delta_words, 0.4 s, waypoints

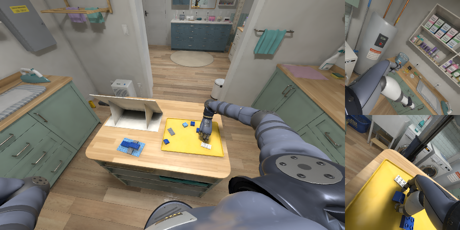R 226 679 426, 0 100 0, -22 0 -98, 24, tips 15 20 125, 15 73 126, 6 43 74, -10 40 66, -21 39 60. L -657 136 41, -66 29 69, 71 -4 70, 96, tips 15 12 123, 21 -106 124, 4 -106 125, -13 -107 122, -28 -104 102. Base. Head -23 47. Camera 706, 0 74 68, 100 0 0

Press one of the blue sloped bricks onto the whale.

R right 0 close 21t500507500i500490500m500500500r500500500l500500499 L right 0 B500500500
